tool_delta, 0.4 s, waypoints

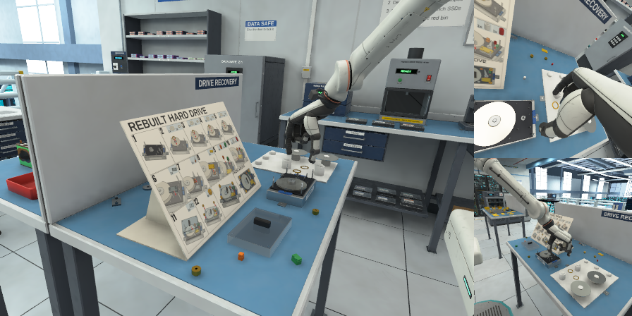R 228 274 921, 0 100 -4, -51 4 86, 58, tips 22 12 177, 22 122 178, 9 62 106, -14 57 94, -30 55 85. Base. Camera 369, 1 31 95, 100 -4 0

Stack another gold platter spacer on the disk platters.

R463530513499500528475t500517483i501479479m500500501r500500500l500500500
